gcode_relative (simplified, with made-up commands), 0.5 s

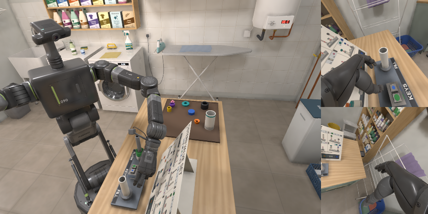R 544 -270 1319, 0 0 -100, 100 0 0, 96, tips 15 -12 123, 21 106 124, 4 106 125, -13 107 122, -28 104 102. L 594 91 945, -24 -29 -93, -78 63 0, 63, tips 16 -7 125, 24 -86 125, 6 -85 125, -10 -41 62, -22 -39 56. Base. Camera 1071 -82 1654, -68 46 -57, 59 80 -6

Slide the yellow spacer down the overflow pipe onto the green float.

T1 G91 G1 X0.0 Y0.4 Z0.1
T2 G91 G1 X-56.5 Y95.9 Z22.9 A0.1 B0.0 C9.0 S63.4
T2 M100 (index) -1.0 0.2 0.0
T2 M100 (ring) 0.0 -0.4 2.6
T2 M100 (little) 0.1 -0.6 1.7
